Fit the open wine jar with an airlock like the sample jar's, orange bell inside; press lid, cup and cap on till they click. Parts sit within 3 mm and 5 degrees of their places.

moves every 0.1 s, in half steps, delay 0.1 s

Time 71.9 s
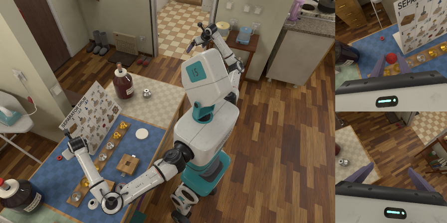C551 R554739590473585545586500551128e615729523 L377768388458585532561500579041e450733311

L500500500
hold
hold
B500500495
B500500485
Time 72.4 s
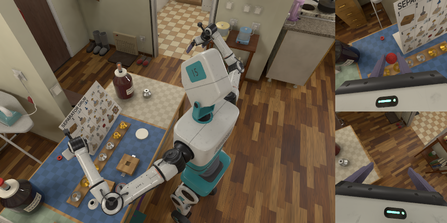C551 R554739590474585545586500551128e615729523 L377767388458585532561500579041e451733311

B500500473
R504500501 L500498502 B499500462
L499498504 B499500453
B499500445
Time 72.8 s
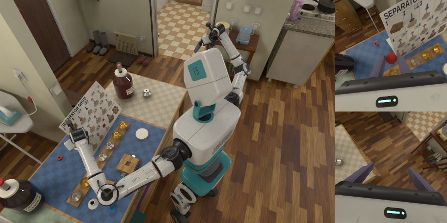C551 R572739590478585547591500542128e625729518 L377768405462585535568500574041e445733319

R502502500 L502500502 B499500438
R502502500 B499500431
B499500426
L500500500 B499500423
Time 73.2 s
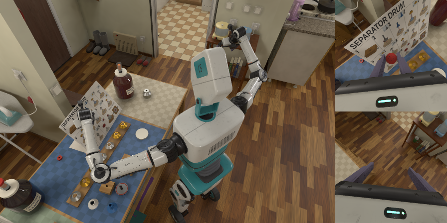C551 R611739584487585551597500524128e647729504 L383767440469585542581500559041e433733342

B499500422
B499500422
B499500423
B499500426
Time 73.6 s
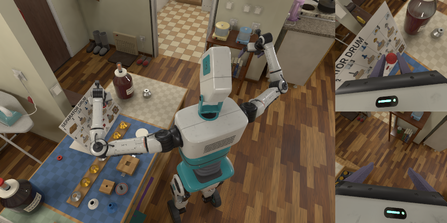C551 R654739567500585552600500501128e671729480 L399768481480585548592500538041e424733374

B499500431
L500500500502500500500 B499500438
B499500445
L498500498 B499500454
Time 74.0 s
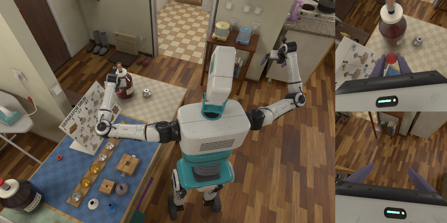C551 R687739544510585551598500480128e687729455 L420768512490585552598500519041e423733403

B499500463
R498500502 L498500500 B500500473
L498500500 B500500484
R497500503 L496500499
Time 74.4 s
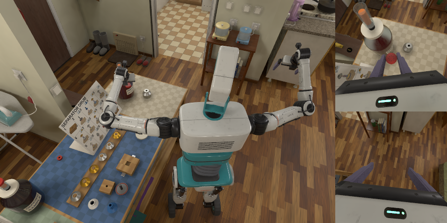C551 R702739530515585550596500470128e693729439 L433767525495585553600500509041e425733418

hold
hold
R500500500
hold
hold
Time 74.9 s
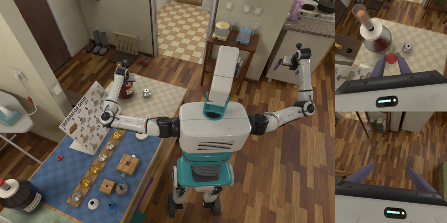C551 R702739530516585550595500470128e693730439 L433767525496585553600500508041e425733419

L491482506500494500500
L479460514500486500500
L467442520500480500500
L462430525500474500500
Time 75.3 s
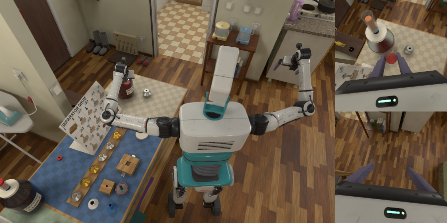C551 R702739530516585550595500470128e693730439 L430762527492585552599500515041e426733422

L458424524500472500500
L458424524500472502500
L462432523500474502500
L467442522500476502500
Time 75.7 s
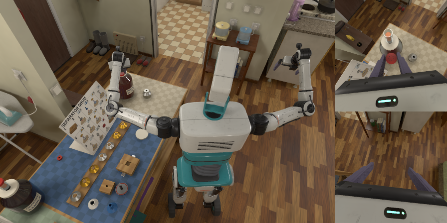C551 R702739530516585550595500470128e693730439 L421746532483585549594499534041e430730435

L473456519502482502500
L483468515502486502500
L490484508
L497496503500498500500
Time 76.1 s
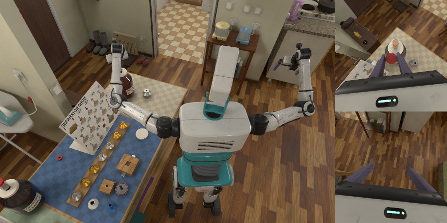C551 R702739530516585550595500470128e693730439 L416737536476585547589500546041e435724444

hold
hold
L497498526
L493498552
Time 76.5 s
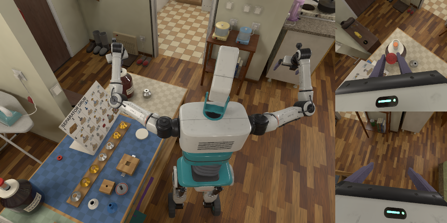C551 R702739530516585550595500470128e693730439 L416737537476585547589500546041e436724444

L494502568
L493506572
L494512558
L496516540
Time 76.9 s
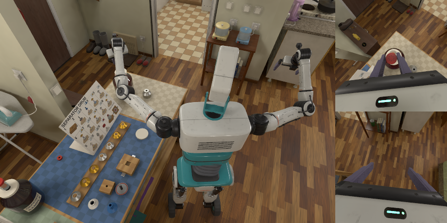C551 R702739530516585550595500470128e693730439 L414738551477586546589500546041e445718455

L497518522
L500518510
L500518502
L500516500
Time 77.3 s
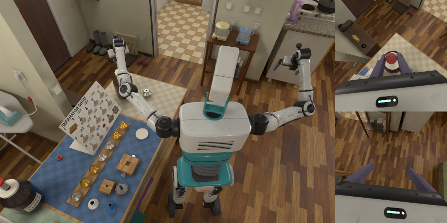C551 R702739530516585550595500470128e693730439 L414742555476585547589500546041e449718459

L500510500
L500504500
hold
hold
L500508500
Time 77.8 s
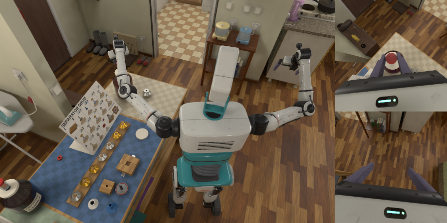C551 R702739530516585550595500470128e693730439 L414744555476585547589500546041e448720458

L500516500
L500522500
L500528500
L500528500
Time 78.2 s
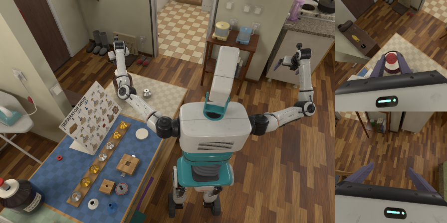C551 R702739530515585550595500470128e693729439 L414744555475584548589500546041e447721457

hold
L500520500
L500510500
L500504500
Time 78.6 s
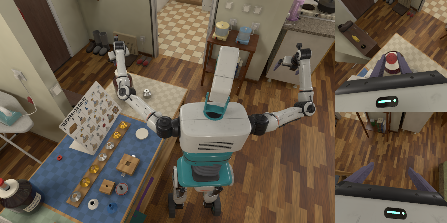C551 R702739530515585550595500470128e693730439 L414744555475584548589500546041e446721457

L500498500
L500496500
hold
hold
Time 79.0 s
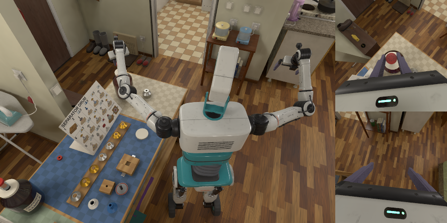C551 R702739530516585550595500470128e693730439 L414744555476585546589500546041e447720458

L500496500500500500519
hold
hold
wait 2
L502502500500500500500
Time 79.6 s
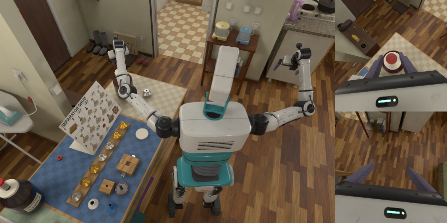C551 R702739530516585550595500470128e693729439 L414744555476585547589500546060e448720458

L506490493500500500540
L511468478500502500540
L522460456500504500540
L533470431502508500528
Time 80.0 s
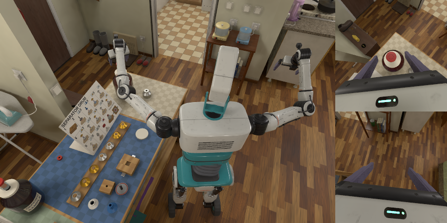C551 R702739530516585550595500470128e693730439 L416739552476585547589500545100e446719457

L538486416500510500500
L539494414500510498500
L536498426498508498500
L529498443498506500500
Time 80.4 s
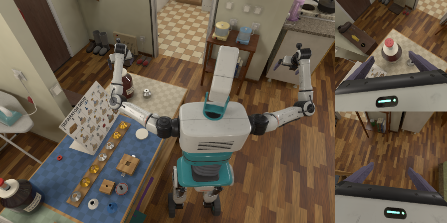C551 R702739530515585550595500470128e693730439 L424736535478584550592500539128e435725443

L518498463498506500500
L508502481
hold
hold
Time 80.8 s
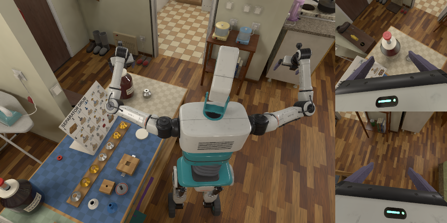C551 R702739530516585550595500470128e693730439 L427735528480584550593501537128e431726436

hold
hold
hold
hold
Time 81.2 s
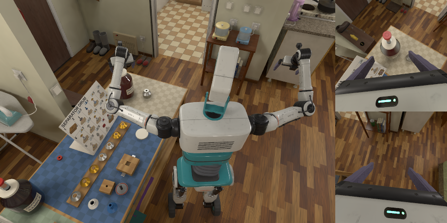C551 R702739530516585550595500470128e693730439 L427736528480584550593500536128e431726437

hold
hold
hold
hold
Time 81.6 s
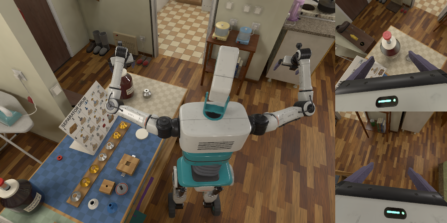C551 R702739530516585550595500470128e693730439 L427736528480584550593500537128e431726437

done
